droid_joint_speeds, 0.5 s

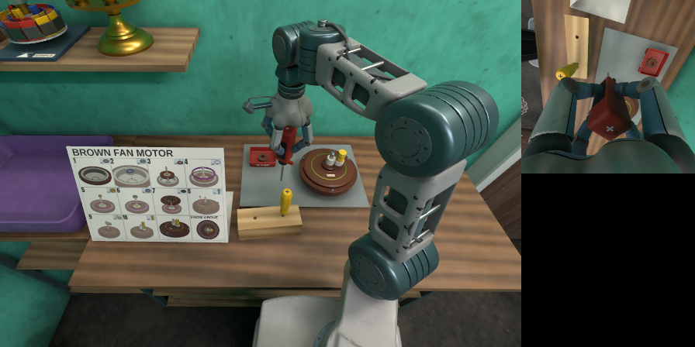R joints 12 -51 8 92 3 80 59, 506 188 1084, 1 0 -100, 92 -39 1, 34, tips 0 -25 156, 28 0 156, 0 28 156, -26 0 157. Torso joints 589. Base. Head 9 51. Camera 15 176 1555, 62 10 -78, 16 -99 0

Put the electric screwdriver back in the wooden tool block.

[-0.21, -0.29, -0.36, 0.37, 0.00, -0.01, 1.74, 0.88, 0.000, 0.000, 0.000, 0.000, 0.000, 0.000, 0.000, 0.000, 0.000, 0.000, 0.000, 0.000, 0.000, 0.000, 0.000, 0.000, 0.00, 0.00]
